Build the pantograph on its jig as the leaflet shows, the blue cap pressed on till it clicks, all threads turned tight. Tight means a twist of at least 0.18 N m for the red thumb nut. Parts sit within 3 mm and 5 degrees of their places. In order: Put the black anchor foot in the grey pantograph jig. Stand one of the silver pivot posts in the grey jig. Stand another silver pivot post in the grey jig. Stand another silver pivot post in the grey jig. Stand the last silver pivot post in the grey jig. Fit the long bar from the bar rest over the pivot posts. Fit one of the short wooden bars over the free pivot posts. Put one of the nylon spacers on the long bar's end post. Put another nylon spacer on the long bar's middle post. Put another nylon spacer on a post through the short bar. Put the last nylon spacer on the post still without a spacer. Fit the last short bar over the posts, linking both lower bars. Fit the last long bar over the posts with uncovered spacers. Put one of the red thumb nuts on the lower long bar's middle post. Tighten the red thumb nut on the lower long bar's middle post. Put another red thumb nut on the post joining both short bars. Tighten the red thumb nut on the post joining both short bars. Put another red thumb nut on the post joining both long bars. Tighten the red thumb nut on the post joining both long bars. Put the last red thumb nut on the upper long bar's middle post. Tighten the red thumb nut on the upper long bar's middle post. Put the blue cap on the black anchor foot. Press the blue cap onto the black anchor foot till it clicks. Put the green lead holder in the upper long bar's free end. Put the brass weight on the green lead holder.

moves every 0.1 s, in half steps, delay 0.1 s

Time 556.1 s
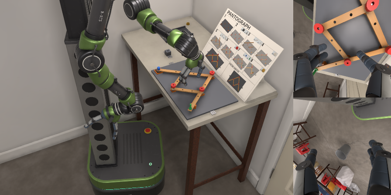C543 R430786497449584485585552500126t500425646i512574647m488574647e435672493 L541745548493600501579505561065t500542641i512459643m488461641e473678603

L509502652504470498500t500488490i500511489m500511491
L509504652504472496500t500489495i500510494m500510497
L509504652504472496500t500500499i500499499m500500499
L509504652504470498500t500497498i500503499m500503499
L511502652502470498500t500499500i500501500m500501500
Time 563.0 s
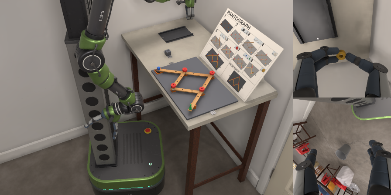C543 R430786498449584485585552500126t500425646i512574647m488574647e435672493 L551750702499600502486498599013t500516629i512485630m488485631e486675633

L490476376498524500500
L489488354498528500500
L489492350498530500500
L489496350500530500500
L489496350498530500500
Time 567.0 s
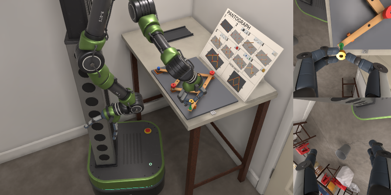C543 R430786497449585485585552500126t500425646i512574647m488574647e435672493 L537746502502600501594498533013t500516629i512485630m488485631e483666571

L496514508
L498512504
L498512502
L500510500
L498512502
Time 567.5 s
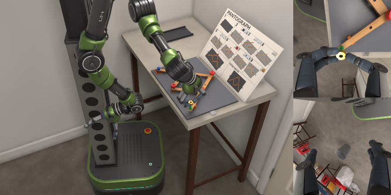C543 R430786497449585485585552500126t500425646i512574647m488574647e435672493 L537749503502600501594498533013t500515629i512485630m488485631e484666571

L498512502
L498514502
L500514500
L500514500
L500514500
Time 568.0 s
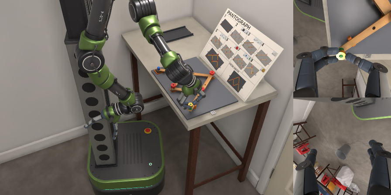C543 R430786497449585485585552500126t500425646i512574647m488574647e435672493 L537753503502600501594498533013t500515629i512485630m488485631e484665569

L498514502
L498514504
L498508502
hold
hold
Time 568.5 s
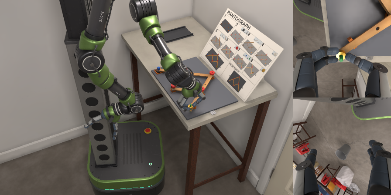C543 R430786497449585485585552500126t500425646i512574647m488574647e435672493 L537755503502600501594498533013t500515629i512485630m488485631e485664568

hold
hold
hold
Lt500499499i500501500
Lt500499500m500501500
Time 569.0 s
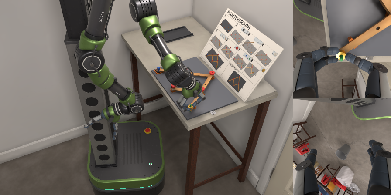C543 R430786497449585485585552500126t500425646i512574647m488574647e435672493 L537755503502600501594498533013t500515629i512485630m488485631e485664567

Lt500501500i500499500m500499500
Lt500502500i500498500m500498500
Lt500504500i500496500m500496500
Lt500505500i500495500m500495500
Lt500506500i500494500m500493499
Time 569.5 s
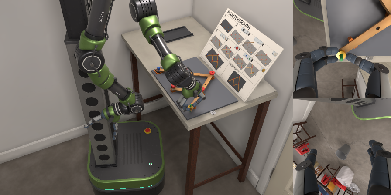C543 R430786497449585485585552500126t500425646i512574647m488574647e435672493 L537755503502600501594498533020t500519629i512482630m488482631e485664567

Lt500505500m500495499
hold
Lm500499500
L500498502
L500490502
L500478502
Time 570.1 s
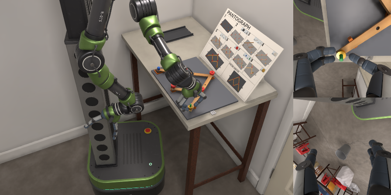C543 R430786497449585485585552500126t500425646i512574647m488574647e435672493 L537755503502600501594498533029t500524629i512477631m488477631e485664568

L498464502
L494452502t500504500i500495500m500496500
L476432503t500510501i500490501m500490501
L452414502
L422400506t500507501i500493501
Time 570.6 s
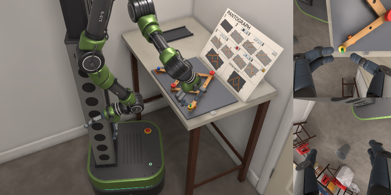C543 R430786497449584485585552500126t500425646i512574647m488574647e435672493 L534743503502600500594498533044t500531630i512470631m488470631e481668574

L402396507t500503501
L402404507
L416422504
L448452502
L476478501
